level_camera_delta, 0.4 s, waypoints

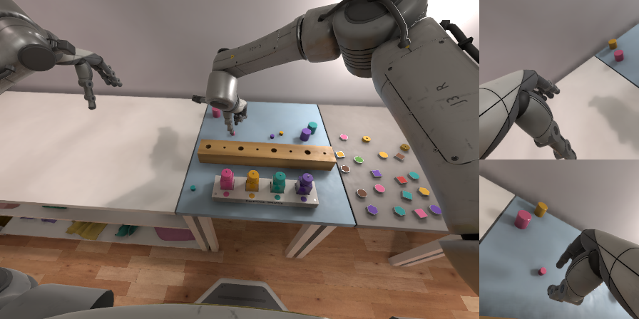R -21 472 556, 1 100 -1, 36 0 93, 21, tips 14 25 134, 17 76 136, 6 47 80, -11 43 71. L -395 304 507, 0 100 0, -7 0 -100, 104, tips 9 10 133, 25 -112 135, 6 -113 135, -11 -113 131. Base. Camera 539, 0 77 64, 100 0 0

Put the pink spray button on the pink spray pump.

R495525524501467501498t500499500i500499500m500500500r500500500 L499500500500500500500 B500500500
